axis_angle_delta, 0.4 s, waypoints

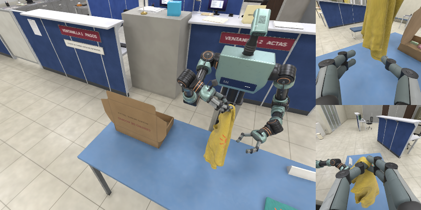R 568 -23 610, 11 93 -34, 99 -10 2, 0, tips 0 -7 146, 12 3 147, -12 2 146. L 453 139 260, 73 -60 -31, -63 -78 2, 60, tips 0 39 145, 12 -38 147, -12 -38 146. Base. Camera 1195 -53 1122, -66 -35 -67, -45 89 -2

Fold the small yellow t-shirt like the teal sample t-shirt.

right position: 2.1 0.2 0.0; rotation: 0.01 -0.06 -1.00 6.4; gripper: 0.0; thumb: 0.0 3.2 -2.2; index: 0.0 -2.7 -1.7; middle: 0.0 -2.4 -1.5
left position: 2.5 -0.2 -0.3; rotation: 0.04 -0.28 0.96 1.5; gripper: 6.0; thumb: 0.0 0.0 0.0; index: 0.0 0.0 0.0; middle: 0.0 0.0 0.0
base: 0.0 0.0 0.0
